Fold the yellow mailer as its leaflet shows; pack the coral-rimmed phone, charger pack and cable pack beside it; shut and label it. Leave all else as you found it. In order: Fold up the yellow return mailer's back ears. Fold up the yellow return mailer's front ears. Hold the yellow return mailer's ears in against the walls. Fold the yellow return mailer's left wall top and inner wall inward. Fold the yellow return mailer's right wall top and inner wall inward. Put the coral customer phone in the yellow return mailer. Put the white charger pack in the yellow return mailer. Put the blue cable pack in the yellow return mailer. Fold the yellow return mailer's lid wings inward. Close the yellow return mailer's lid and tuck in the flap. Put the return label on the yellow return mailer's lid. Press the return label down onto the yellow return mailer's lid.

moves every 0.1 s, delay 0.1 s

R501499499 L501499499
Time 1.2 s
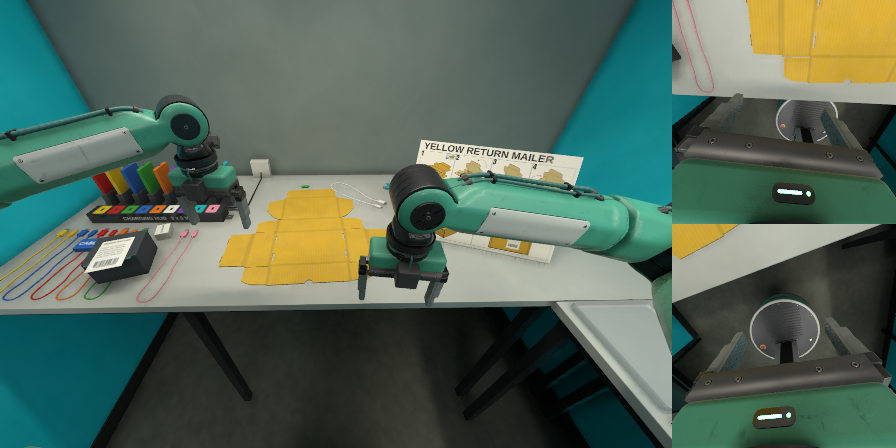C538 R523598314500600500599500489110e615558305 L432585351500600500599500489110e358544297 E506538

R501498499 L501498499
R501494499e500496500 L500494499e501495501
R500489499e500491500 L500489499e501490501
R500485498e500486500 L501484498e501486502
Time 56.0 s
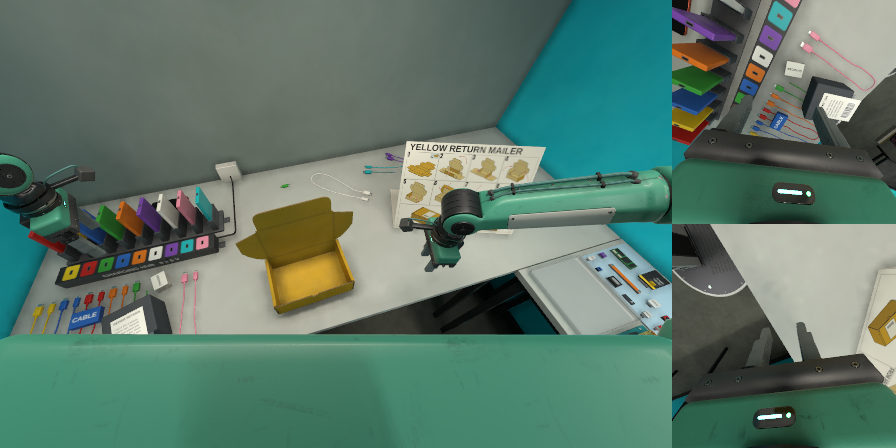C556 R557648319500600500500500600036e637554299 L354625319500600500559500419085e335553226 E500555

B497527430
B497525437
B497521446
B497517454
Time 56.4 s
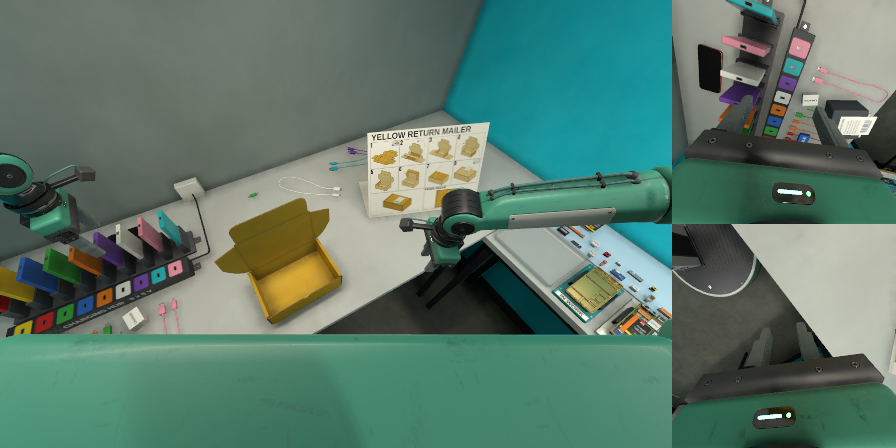C556 R557648319500600500500500600036e638554297 L354625319500600500559500419085e335553227 E500555

B498513466
B499508480
B500503492
hold
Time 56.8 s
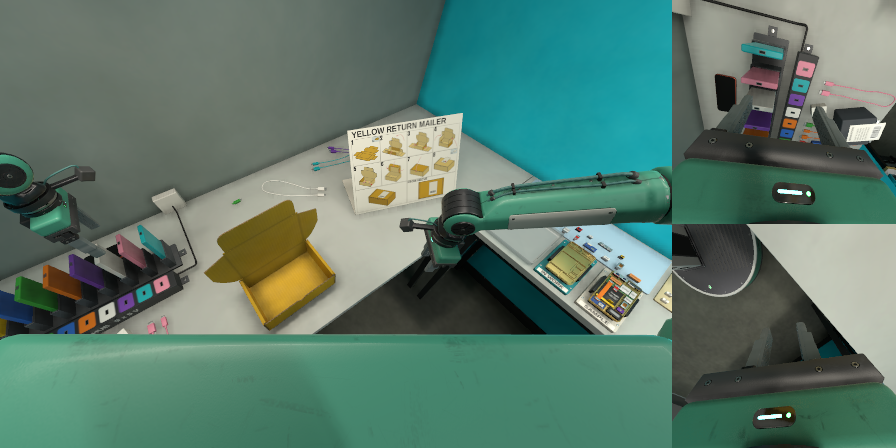C556 R557648319500600500500500600036e638554294 L354625319500600500559500419085e335553230 E500555

hold
hold
hold
hold
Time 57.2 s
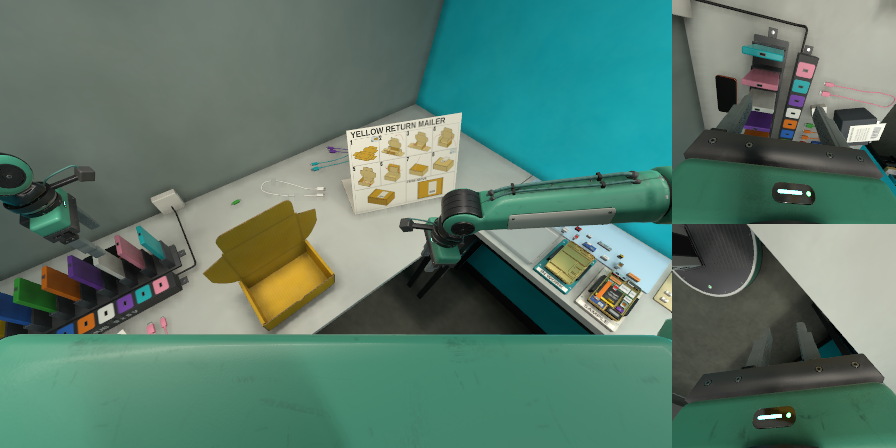C556 R557648318500600500500500600036e638554294 L354625319500600500559500419085e334553230 E500555

hold
hold
L499499500
L486500505
L471502510
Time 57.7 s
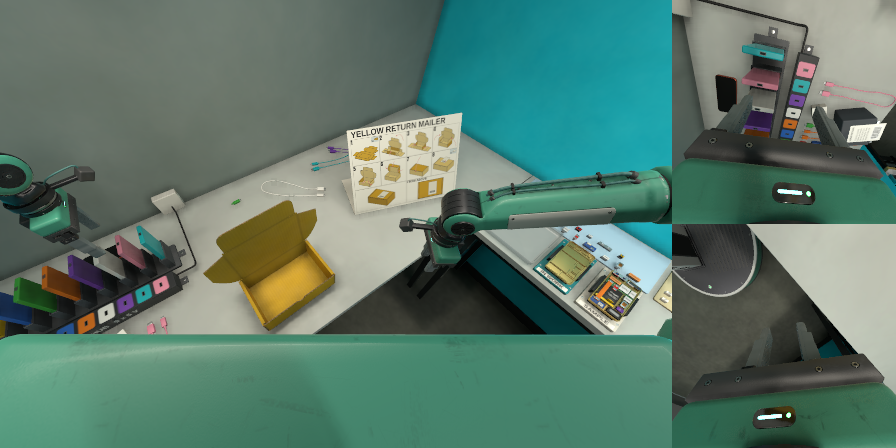C556 R557648319500600500500500600036e638554294 L353625319500600500559500419085e334553230 E500555

L460504514
L456504516
L455504516500501500500
L455504515
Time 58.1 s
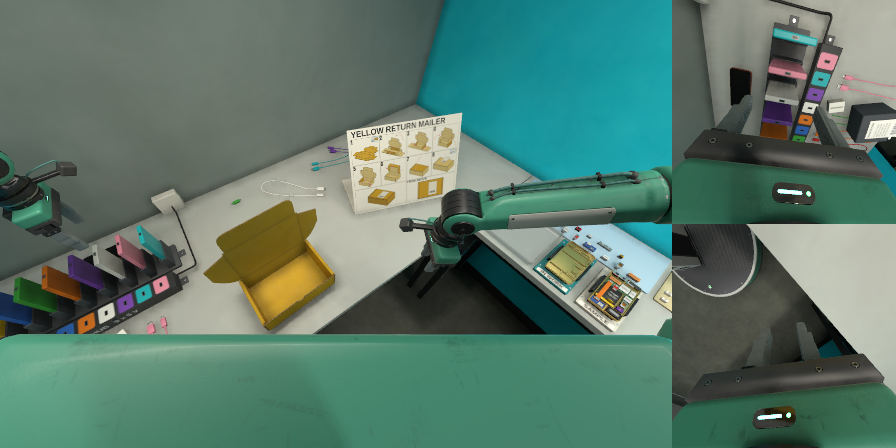C556 R557648319500600500500500600036e638554294 L337626326500600500559500419085e334555234 E500555

L455504515
L456504516
L458510516
L462517514
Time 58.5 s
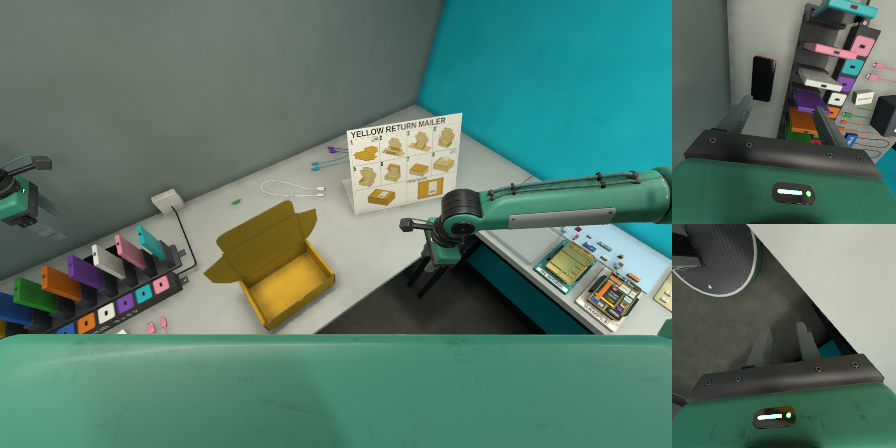C556 R557648318500600500500500600036e638554294 L317628333501600500558499418085e335561243 E500555

L472526510
L482533505
L492538501
L498540500500501501500
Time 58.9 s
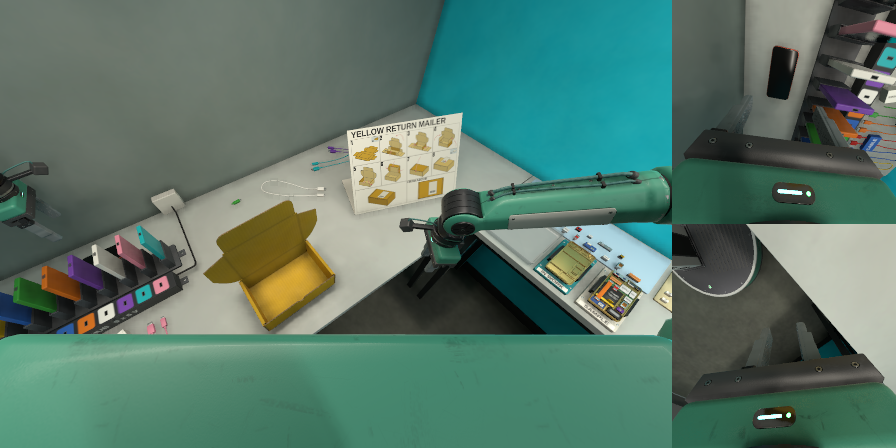C556 R557648318500600500500500600036e638554294 L304639338501600500558499418085e337568252 E500555

L501539499e505512513
L501538498e505512513
L501533499e506514511
L501526498
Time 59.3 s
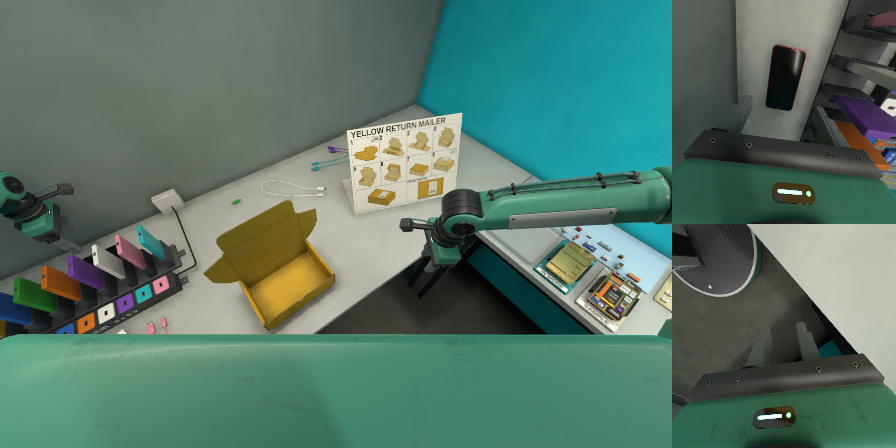C556 R557648318500600500500500600036e638554294 L303657338501600500557499418085e339574257 E500555

L501514498
hold
L502498499
hold
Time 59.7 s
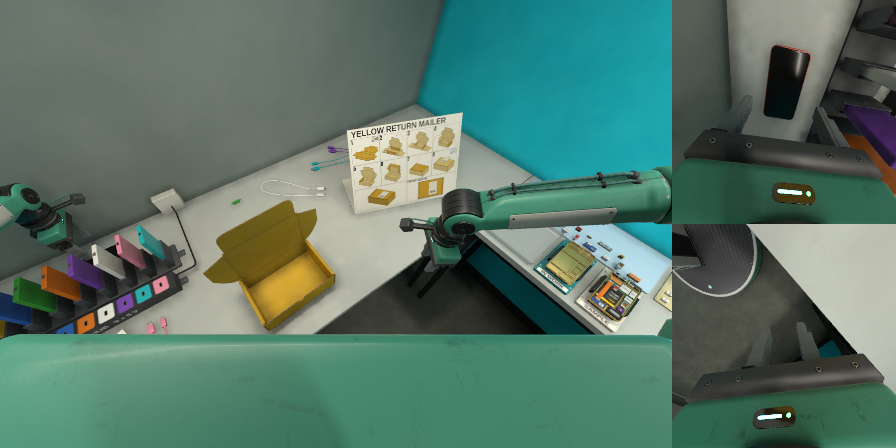C556 R557648318500600500500500600036e638554294 L303665338500600500557500418085e341577259 E500555

hold
hold
L500514500
L500529501500499501500
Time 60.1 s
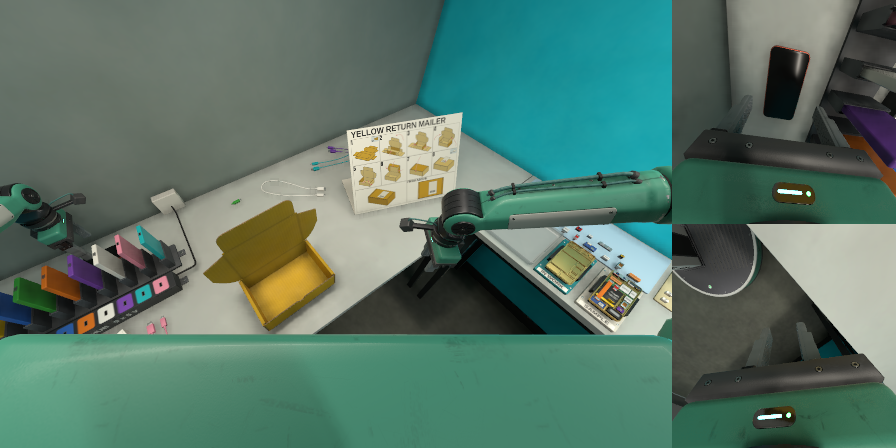C556 R557648318500600500500500600036e638554294 L303665338500600500557500418085e340577259 E500555

L501534501
L501530500
L501524499
L501518498
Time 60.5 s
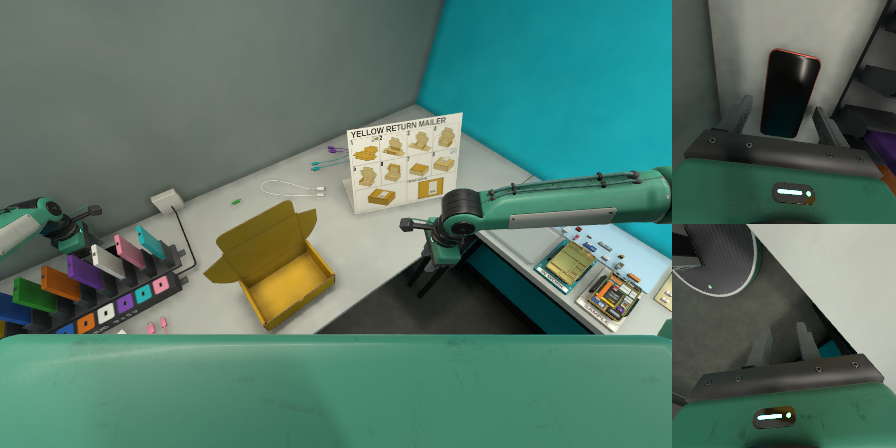C556 R557648318500600500500500600036e638554294 L303680339500600500558500418085e344585264 E500555

L501510498
hold
hold
hold
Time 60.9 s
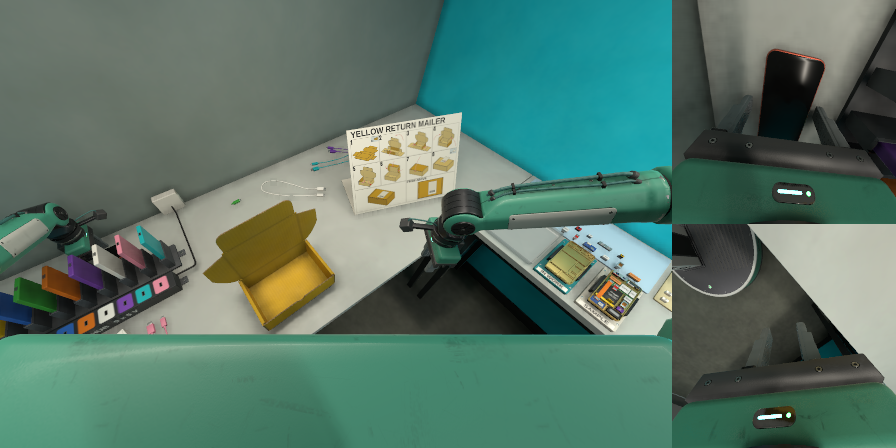C556 R557648319500600500500500600036e638554294 L302683339499600500558501418085e346588267 E500555

L501502499500500500465
hold
hold
hold
L501502500
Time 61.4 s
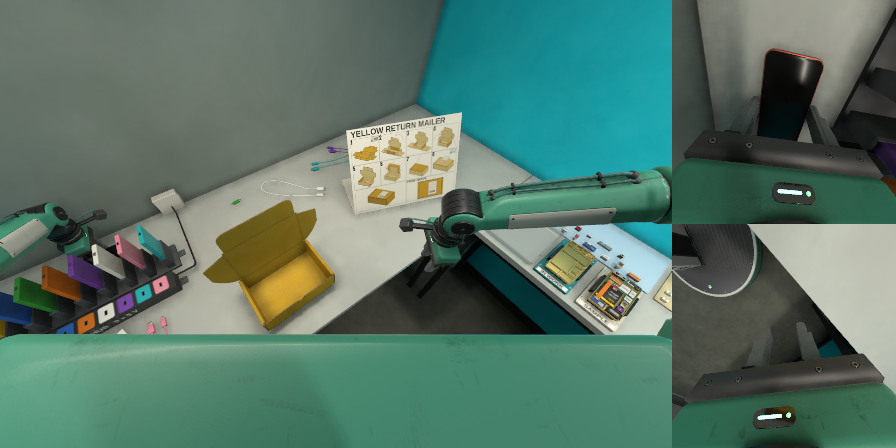C556 R557648319500600500500500600036e638554294 L302683339500600500558501418065e346588267 E500555

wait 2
L501490500
L501477500
L500464500
L500457499
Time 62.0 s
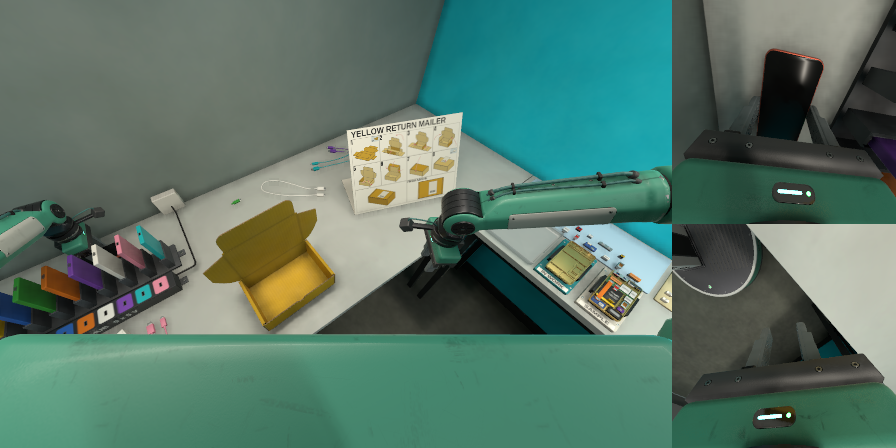C556 R557648318500600500500500600036e638554294 L303679339499600500558500418065e345586264 E500555

L501451499
L501448500
L501448500
L501447499e493478493
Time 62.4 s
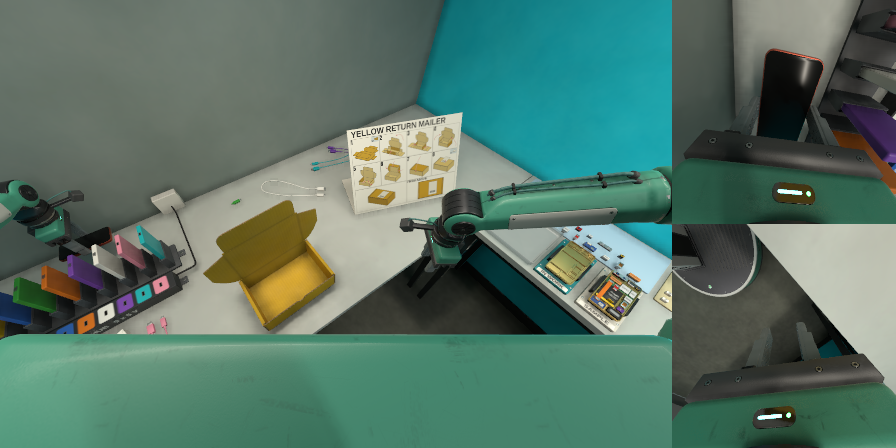C556 R557648318500600500500500600036e638554294 L303657339499600500558501418065e339574257 E500555

L502446499
L504447499
L513453498
L525461497
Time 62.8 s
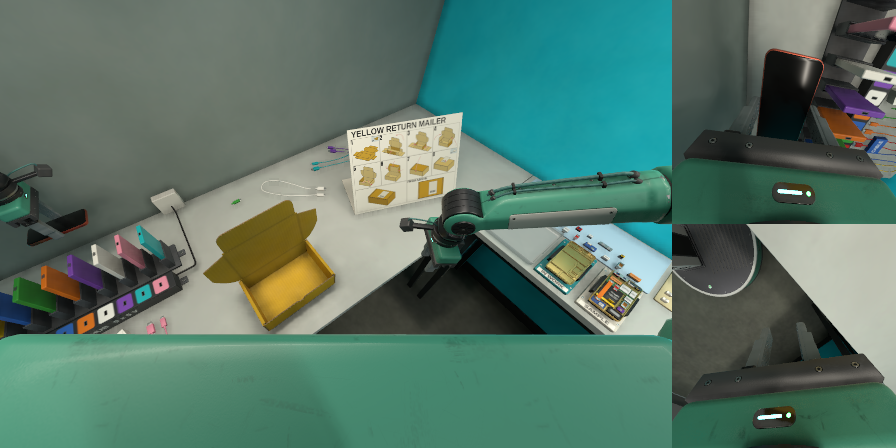C556 R557648318500600500500500600036e638554294 L303637339499600500558501418065e337567253 E500555

L539477496
L548491495
L552498494500500499500
L553499494
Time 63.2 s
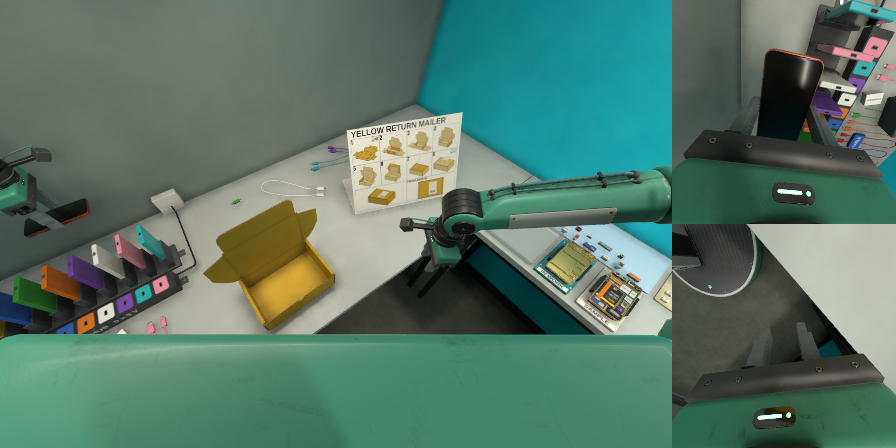C556 R557648318500600500500500600036e638554294 L318627337499600500558501419065e336563246 E500555

L552499493
L553499494
L552499494
L552499494
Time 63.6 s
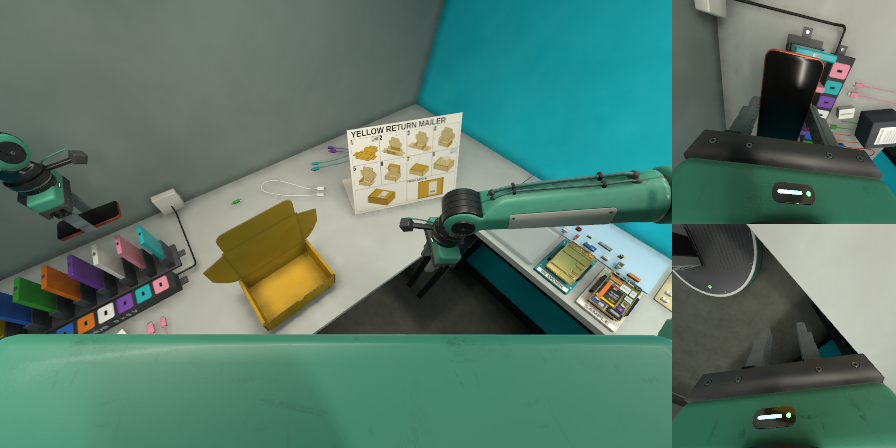C556 R557648318500600500500500600036e638554294 L341627335499600500558501419065e335561243 E500555

L552499494
L551499494
L544499494
L534499495
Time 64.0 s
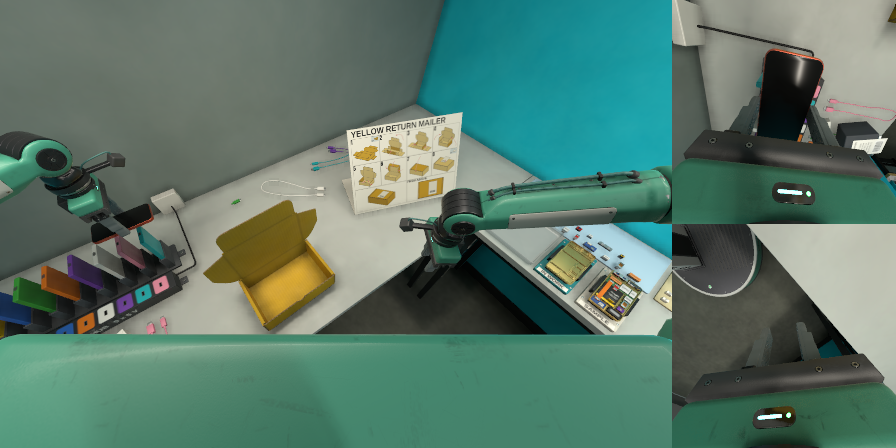C556 R557648318500600500500500600036e638554294 L363627333499600500558501419065e335562245 E500555

L519498497
L507498499
hold
hold
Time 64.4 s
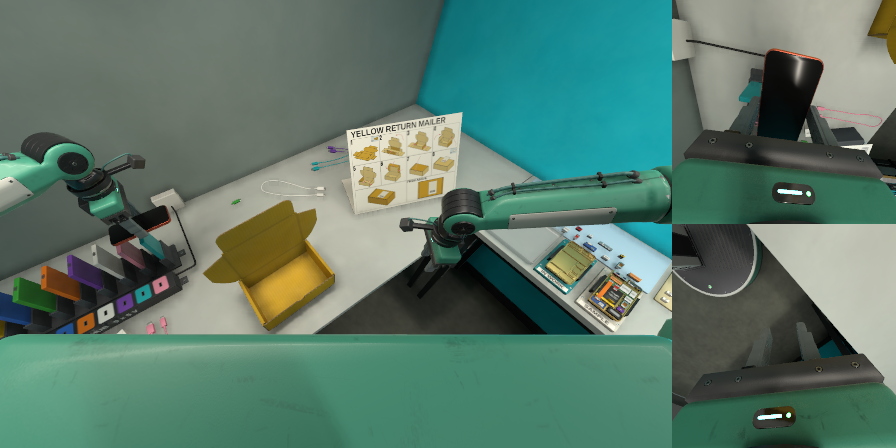C556 R557648318500600500500500600036e638554294 L372627332499600500558500419065e336564247 E500555

B500499503
B499495512
B497489525
B495483538
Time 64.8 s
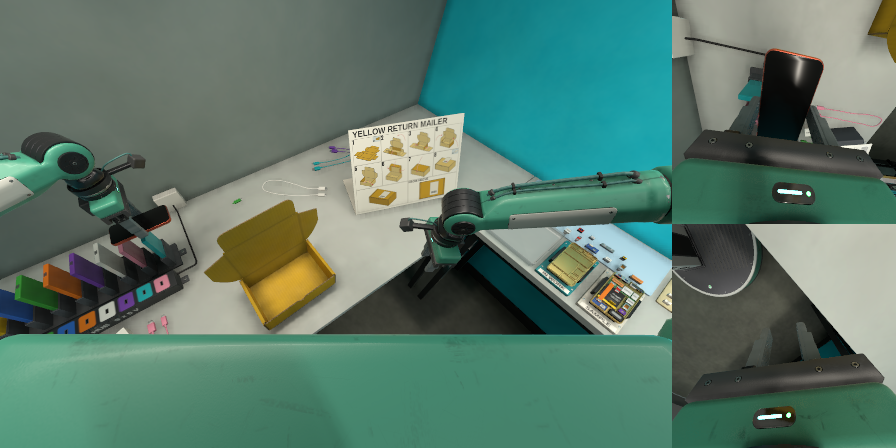C556 R557648318500600500500500600036e638554294 L372627332500600500558500418065e336564247 E500555

B494479548
B494475558
B494471566
B493469572
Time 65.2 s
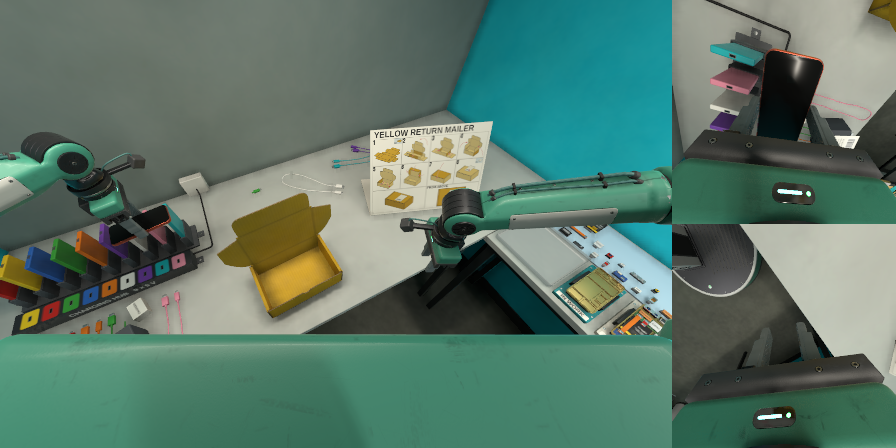C556 R557648318500600500500500600036e638554294 L372627332500600500558500418065e336564247 E500555

B493467576
B493467576
B493468574
B493470571
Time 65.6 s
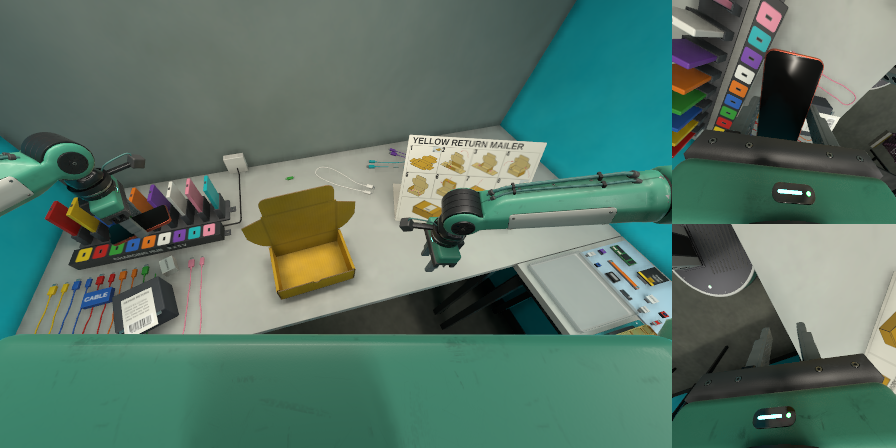C556 R557648318500600500500500600036e638554294 L372627332500600500558500418065e336564247 E500555

B493473564
B494477555
B495481545
B497486533
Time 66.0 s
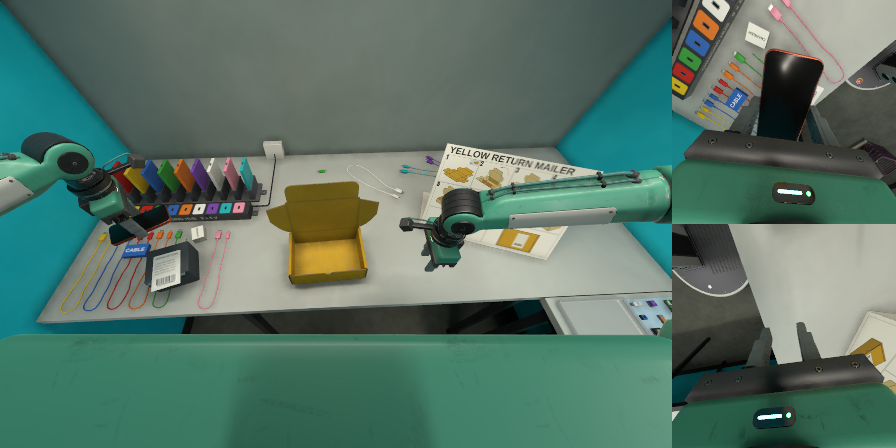C556 R557648319500600500500500600036e638554294 L372627332500600500558500418065e335564247 E500555

B498491520
hold
hold
hold
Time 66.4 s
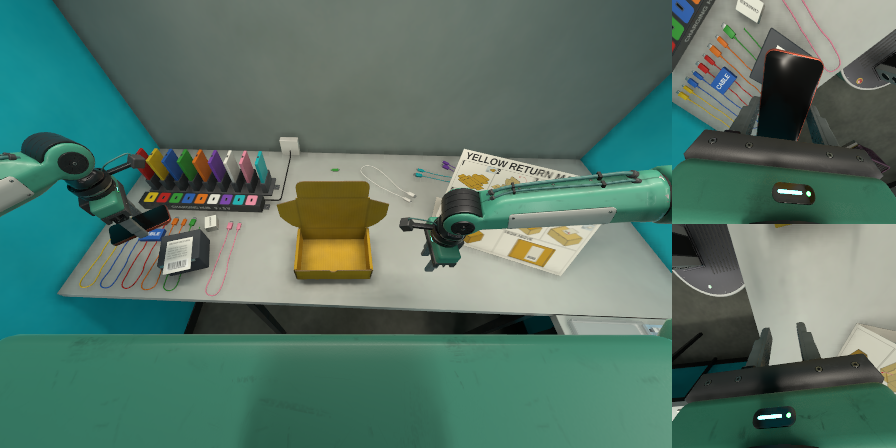C556 R557648319500600500500500600036e637554294 L372627332499600500558500418065e335564247 E500555

hold
hold
hold
hold
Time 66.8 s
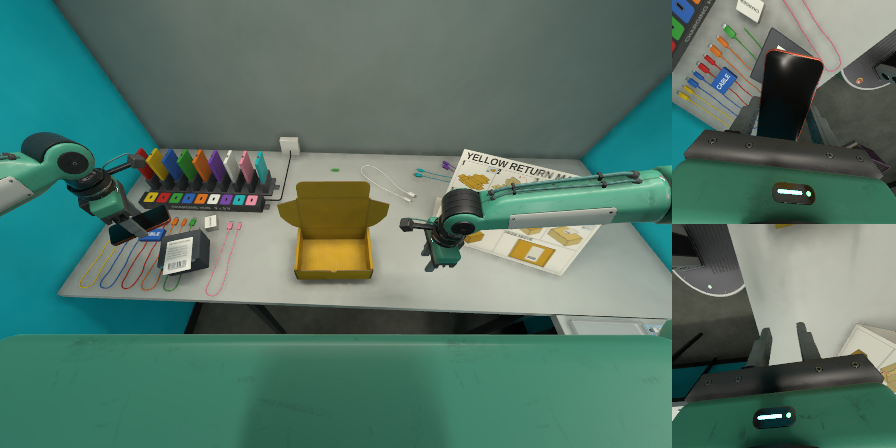C556 R557648318500600500500500600036e638554294 L372627332500600500558500418065e336564247 E500555

hold
L503499499
L517503499500503500500
L534508499500506500500
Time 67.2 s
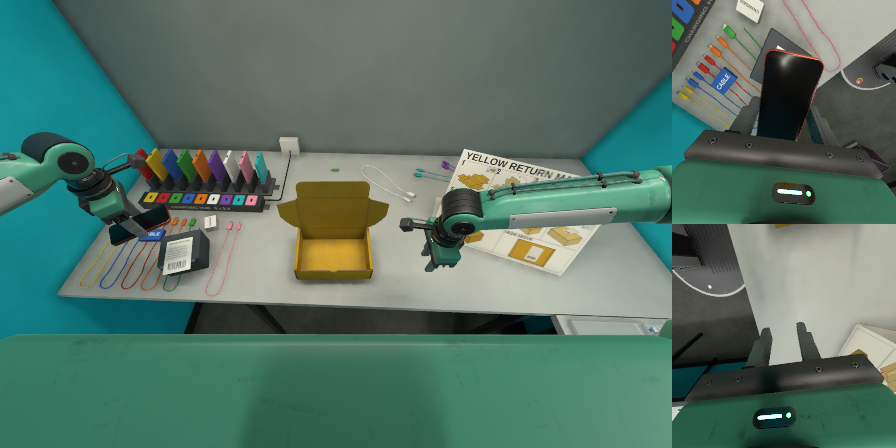C556 R557648318500600500500500600036e638554294 L372627332500600500558500418065e336564247 E500555

L546512499500507500500
L550514499500508500500
L553515498500509500500
L552514498500509499500
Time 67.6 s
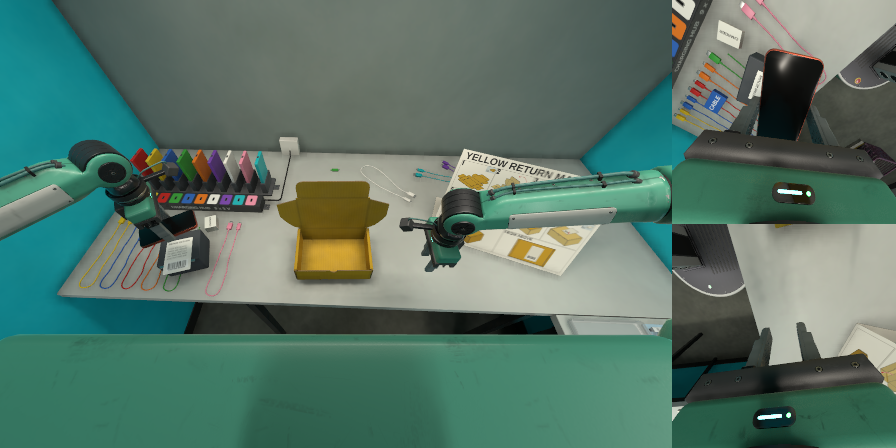C556 R557648318500600500500500600036e638554294 L389633332499600500549500413065e338571256 E500555

L552514499500508499500
L552514499500508500500
L552515499500509500500e522523536
L552515499500509500500
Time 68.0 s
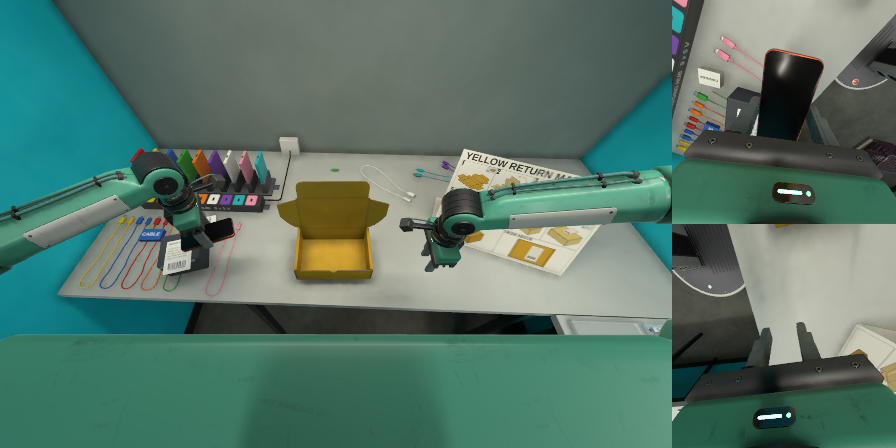C556 R557648318500600500500500600036e638554294 L415640332500600500536500407065e347584273 E500555

L552514499500508500500
L553514498500509499500
L552514499501509499500
L552514499500508500500
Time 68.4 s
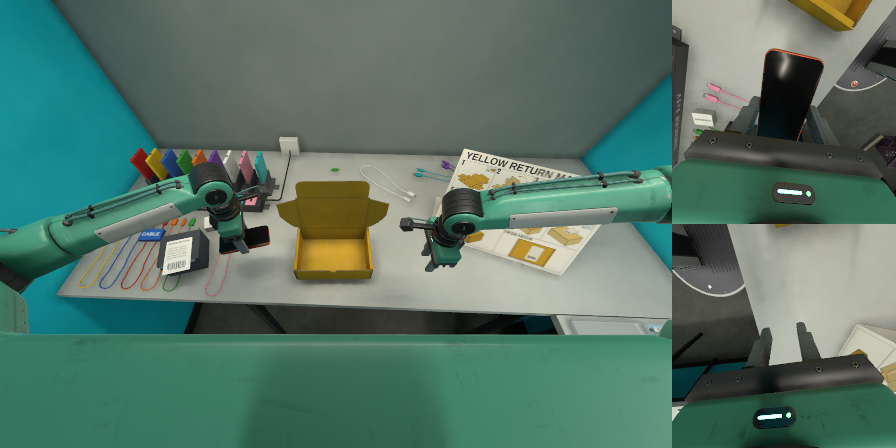C556 R557648318500600500500500600036e638554294 L434646332500600500525500403065e356592283 E500555

L551513499500507500500
L552512499500507499500
L552511500500507499500
L552510500501506500500
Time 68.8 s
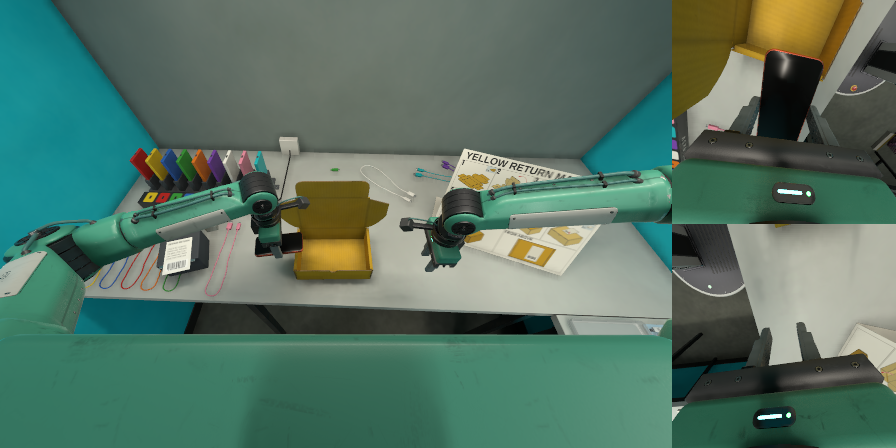C556 R557648318500600500500500600036e638554294 L457653333500600500513500401065e372601296 E500555

L552508500501505500500e546512524
L553508500500504500500e547510522
L553507501500503499500e548509520
L550507500500503499500
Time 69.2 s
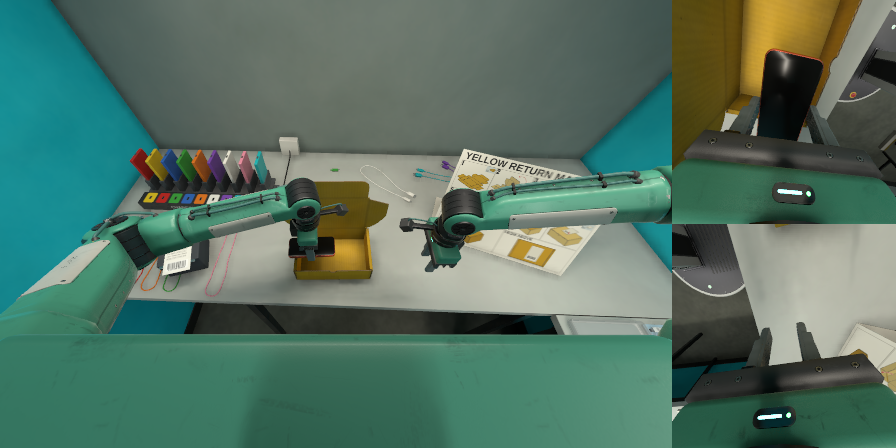C556 R557648318500600500500500600036e637554294 L480658333500600500506500400065e392608307 E500555

L541504500501503500500
L531503500501502500500
L515501500500501499500
L504499499
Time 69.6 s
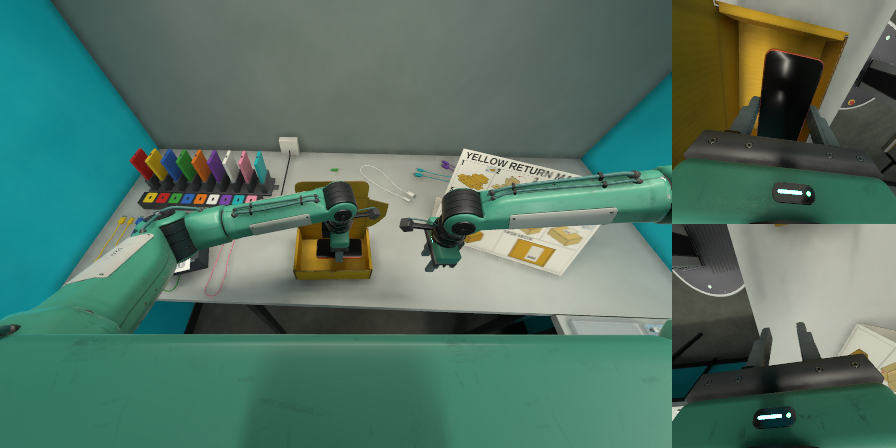C556 R557648318500600500500500600036e637554294 L498660334499600500502500400065e409610312 E500555

hold
hold
hold
hold
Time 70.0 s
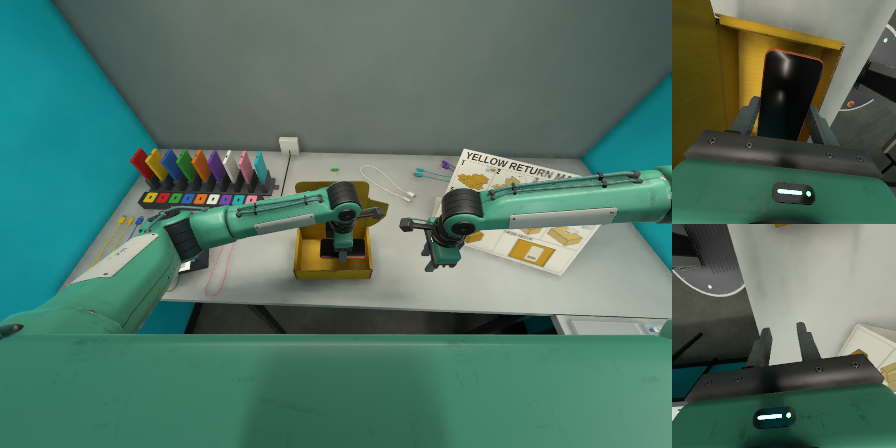C556 R557648318500600500500500600036e637554294 L500661334500600500501500400065e410611312 E500555

L498499499
hold
hold
hold
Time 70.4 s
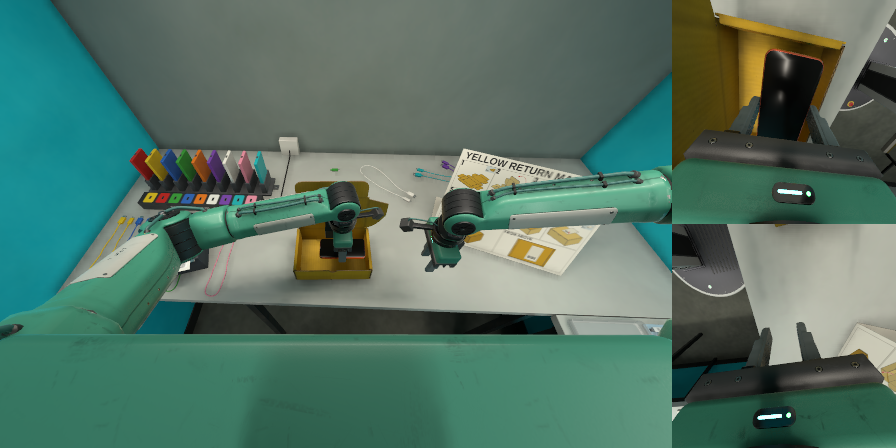C556 R557648318500600500500500600036e637554294 L499661334500600500501500400065e410611312 E500555

hold
L499511499
L498524499501500501500
L498531499
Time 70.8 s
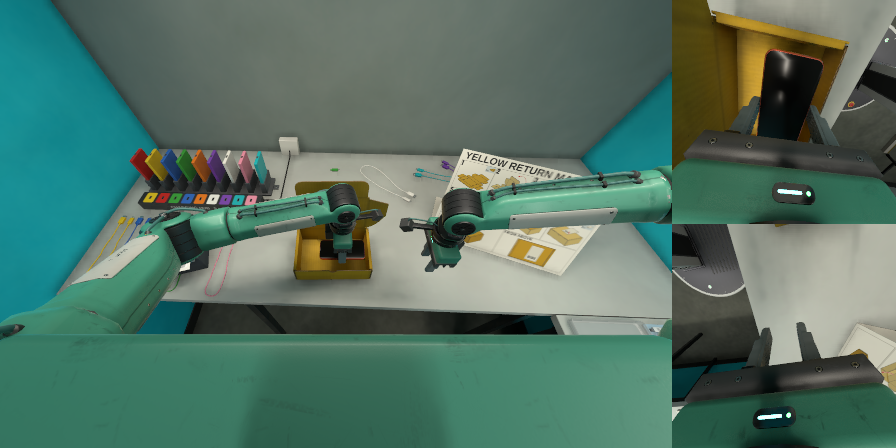C556 R557648318500600500500500600036e637554294 L499666334500600500501500400065e410612311 E500555

L499532499
L499529499
L499524498
L499517499
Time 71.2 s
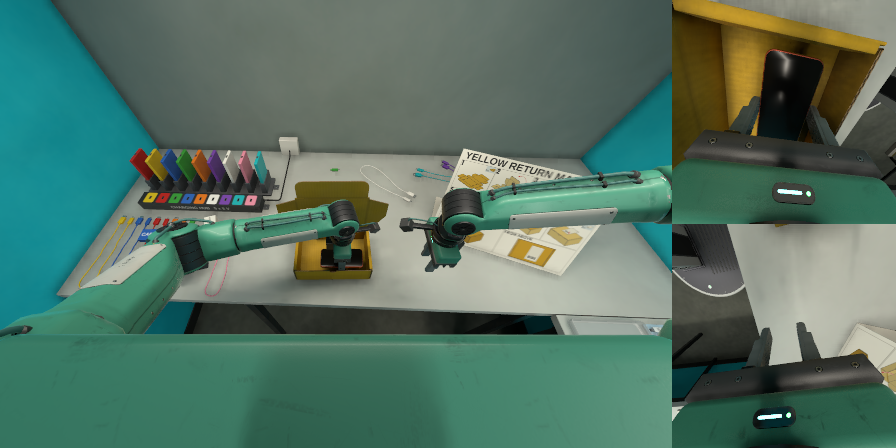C556 R557648318500600500500500600036e637554294 L499679334499600500501500400065e411617308 E500555

L499512499
L499506499
L499501499
hold
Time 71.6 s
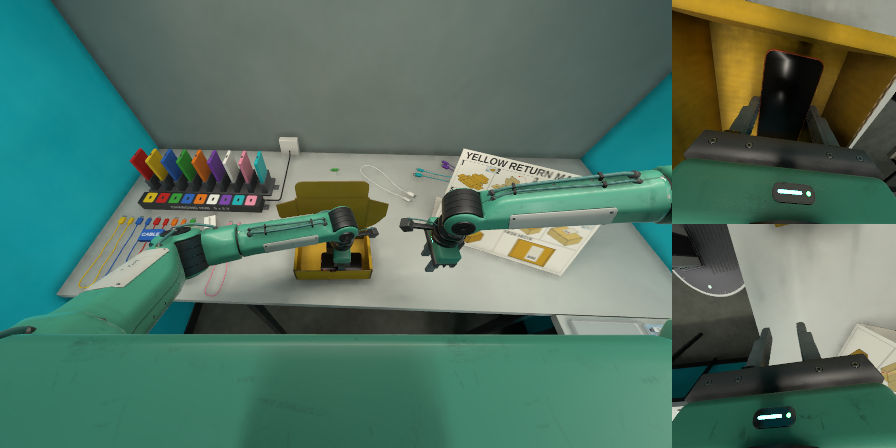C556 R557648318500600500500500600036e637554294 L499683334499600501501501400065e412618307 E500555

hold
L499499499500500500510
L499499499500500500509
hold
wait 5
